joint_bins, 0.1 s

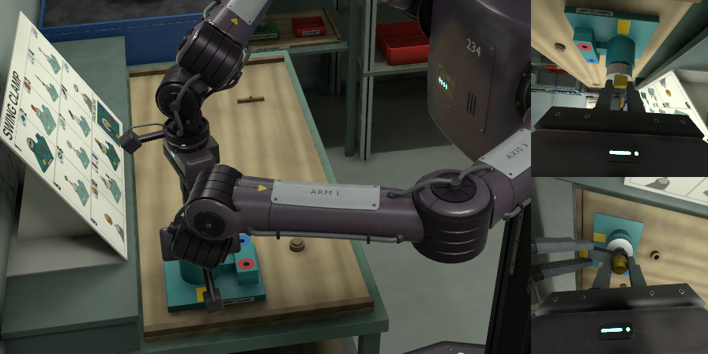R joints 116 2 -122 64 -73 37 -35, 584 -32 167, 0 0 -100, 8 -100 0, 27. L joints 86 26 -86 58 -69 42 28, 595 28 145, -15 -75 -64, 98 -20 0, 22. Torso joints 727. Base. Camera 832 1047 1010, -26 -77 -58, -94 35 -3

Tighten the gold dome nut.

128 128 129 129 127 126 171 0 128 128 128 128 128 128 128 52 128 128 128 128
